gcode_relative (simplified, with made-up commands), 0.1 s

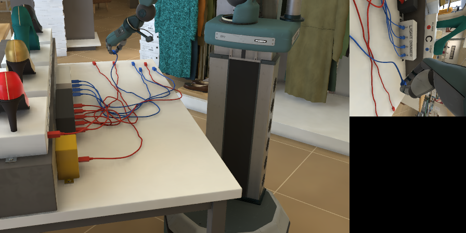R 66 -514 144, -51 -44 -74, 75 -65 -13, 1, tips 15 35 124, 16 57 126, 7 45 63. Base. Camera 1583 372 628, -85 -34 -41, -38 93 2

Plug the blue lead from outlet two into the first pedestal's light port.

G91 G1 X22.1 Y9.1 Z3.4 A0.2 B0.1 C2.9 S0.5
M100 (thumb) 0.0 -1.1 -0.1
